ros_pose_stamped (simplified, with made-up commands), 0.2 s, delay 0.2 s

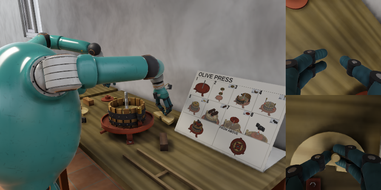R 621 -42 858, 24 -5 -97, 7 -99 7, 2, tips 0 -10 144, 12 8 146, -12 9 146. L 498 302 973, 40 5 -91, 62 -75 23, 20, tips 0 19 145, 12 -18 146, -12 -19 146. Base. Camera -212 -948 1338, 58 76 -30, 79 -61 -3
right_pose: {position: {x: 0.6206, y: -0.0421, z: 0.8577}, orientation: {x: 0.991, y: 0.041, z: 0.119, w: 0.032}}
right_gripper: {position: 0.0017}
right_thumb: {thumb_x: 0.0000, thumb_y: -0.0103, thumb_z: 0.1444}
right_index: {index_x: 0.0115, index_y: 0.0077, index_z: 0.1459}
right_middle: {middle_x: -0.0115, middle_y: 0.0093, middle_z: 0.1463}
left_pose: {position: {x: 0.4984, y: 0.3023, z: 0.9729}, orientation: {x: 0.913, y: 0.350, z: 0.203, w: 0.050}}
left_gripper: {position: 0.0204}
left_thumb: {thumb_x: 0.0000, thumb_y: 0.0193, thumb_z: 0.1455}
left_index: {index_x: 0.0115, index_y: -0.0179, index_z: 0.1463}
left_middle: {middle_x: -0.0115, middle_y: -0.0185, middle_z: 0.1464}
base: {forward: 0.0000, left: 0.0000, turn_left: 0.000}

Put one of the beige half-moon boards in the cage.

right_pose: {position: {x: 0.5855, y: -0.0284, z: 0.9402}, orientation: {x: 0.991, y: 0.059, z: 0.119, w: 0.030}}
right_gripper: {position: 0.0000}
right_thumb: {thumb_x: 0.0000, thumb_y: 0.0051, thumb_z: 0.1367}
right_index: {index_x: 0.0115, index_y: -0.0037, index_z: 0.1409}
right_middle: {middle_x: -0.0115, middle_y: -0.0028, middle_z: 0.1409}
left_pose: {position: {x: 0.4982, y: 0.3024, z: 0.9729}, orientation: {x: 0.913, y: 0.350, z: 0.203, w: 0.049}}
left_gripper: {position: 0.0205}
left_thumb: {thumb_x: 0.0000, thumb_y: 0.0185, thumb_z: 0.1454}
left_index: {index_x: 0.0115, index_y: -0.0172, index_z: 0.1463}
left_middle: {middle_x: -0.0115, middle_y: -0.0186, middle_z: 0.1464}
base: {forward: 0.0000, left: 0.0002, turn_left: 0.000}
